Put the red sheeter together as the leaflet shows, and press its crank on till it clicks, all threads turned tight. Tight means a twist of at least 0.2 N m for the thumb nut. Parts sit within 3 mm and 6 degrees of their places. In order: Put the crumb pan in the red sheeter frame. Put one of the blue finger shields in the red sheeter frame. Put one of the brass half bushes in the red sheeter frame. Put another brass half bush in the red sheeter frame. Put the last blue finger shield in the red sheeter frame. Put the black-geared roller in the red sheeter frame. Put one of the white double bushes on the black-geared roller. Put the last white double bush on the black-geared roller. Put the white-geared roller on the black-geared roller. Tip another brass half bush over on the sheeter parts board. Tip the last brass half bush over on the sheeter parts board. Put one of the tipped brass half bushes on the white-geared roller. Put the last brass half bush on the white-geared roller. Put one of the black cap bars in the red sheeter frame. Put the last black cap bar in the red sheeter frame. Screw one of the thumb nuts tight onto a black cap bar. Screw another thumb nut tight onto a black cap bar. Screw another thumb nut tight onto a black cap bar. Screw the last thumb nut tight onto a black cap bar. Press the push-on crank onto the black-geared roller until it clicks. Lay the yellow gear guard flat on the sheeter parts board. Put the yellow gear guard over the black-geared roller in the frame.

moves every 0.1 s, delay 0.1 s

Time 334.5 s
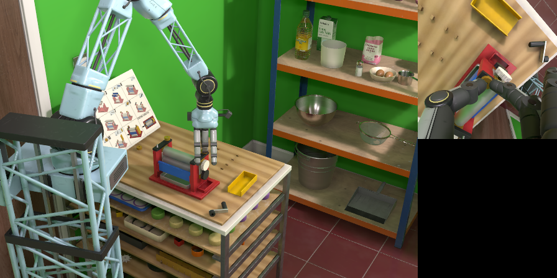C530 R491788725500600501495501400004t500486672i530607671m500514675r470594676e431623702

R497505503499524500500t500514494m500471485
Rt500512495m500472486
Rm500473487
Rt500511495m500474487
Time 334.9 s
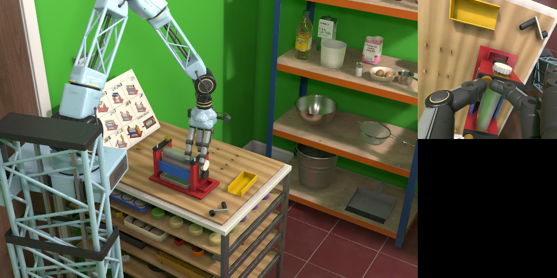C530 R491788725501600500465500406003t500487672i530607671m500514675r470595676e426624707

R498506503500502501500t500510496m500476489
R498506503500516501500t500509496i500501499m500477489r500499501
R498506503500529500500
R498506503500524500500t500508497m500478490
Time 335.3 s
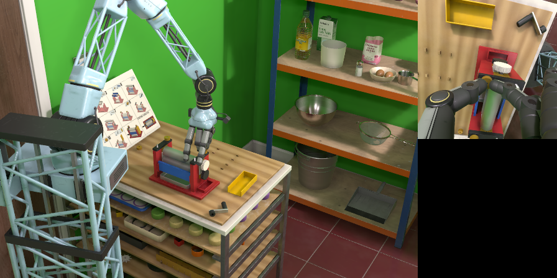C530 R491788725500600499452500412003t500488672i530605672m500513675r470595676e426625708

hold
Rt500508497m500478490
Rt500507497m500479491
hold
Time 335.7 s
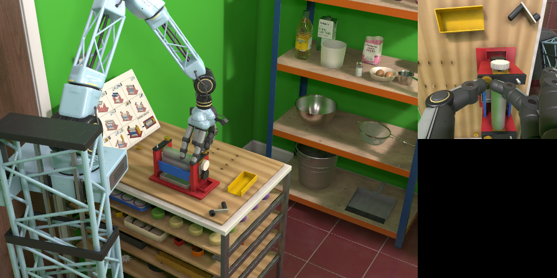C530 R491787724501600499439500421003t500487672i530603674m500514675r470594677e423626711

Rt500505498i500504498m500482492r500503498
Rt500497501i500513491m500494498r500515492
Rt500487503i500519486m500508502r500524486
Rt500484504i500514490m500513503r500521486
Rt500481505i500508493m500515504r500515489
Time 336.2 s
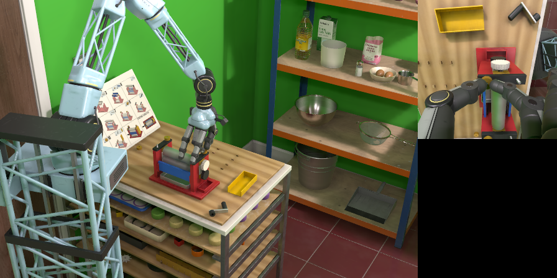C530 R491788725501600499439500421004t500487672i530613666m500514675r470608670e423626711

Rt500485503i500506495m500513503r500506495
Rt500495501m500506501
Rm500500499r500505496
Rt500502500i500501499
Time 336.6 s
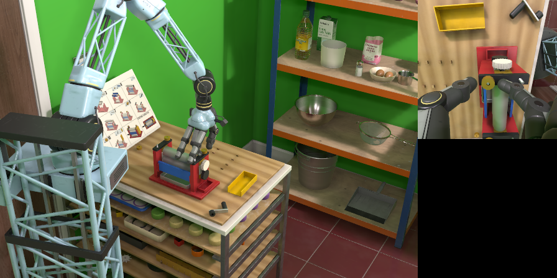C530 R491789725500600499439500421038t500469676i530624658m500530679r470622660e424626712

Rm500498500
hold
Rm500499500
hold
R499499500t500499500m500501500
R497494502500497500500t500498500
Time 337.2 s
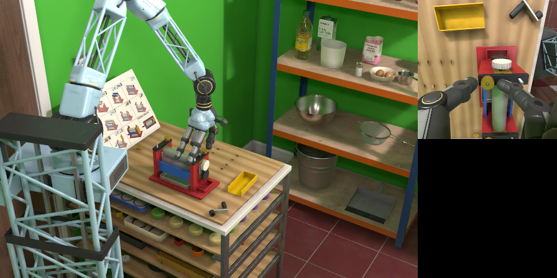C530 R491789725500600499439500420034t500470676i530625657m500527678r470623659e424626711

R493487506500492500500
R486483513500484500500m500501500
R478484520500475500500
R471487528501466500500
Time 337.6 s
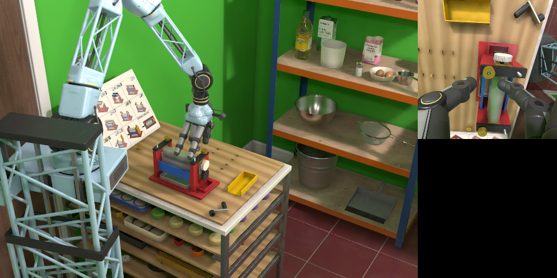C530 R487784729500600500452500412037t500469676i530625657m500529678r470623659e420623709

R467490532500461500500e487488487
R465490534500459500500e488489489
R465491534500458500500
R465491534501458500500
